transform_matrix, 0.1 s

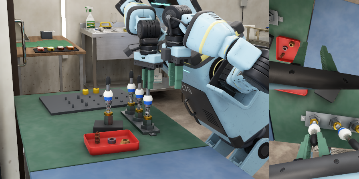R 351 93 180, 0 0 -100, 35 -94 -1, 17. L 353 322 241, 0 1 -100, 1 100 1, 32. Base. Camera 882 1385 531, -34 -91 -25, -94 35 1
right matrix: 0.937 0.350 -0.005 0.351 0.350 -0.937 0.004 0.093 -0.003 -0.005 -1.000 0.180; gripper: 0.017
left matrix: -1.000 0.009 -0.001 0.353 0.009 1.000 0.006 0.322 0.001 0.006 -1.000 0.241; gripper: 0.032
base: 0.000 0.000 0.000

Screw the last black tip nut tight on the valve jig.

right matrix: 0.992 -0.123 0.002 0.351 -0.123 -0.992 0.007 0.093 0.001 -0.007 -1.000 0.182; gripper: 0.000
left matrix: -1.000 0.009 0.000 0.352 0.009 1.000 0.006 0.322 0.000 0.006 -1.000 0.242
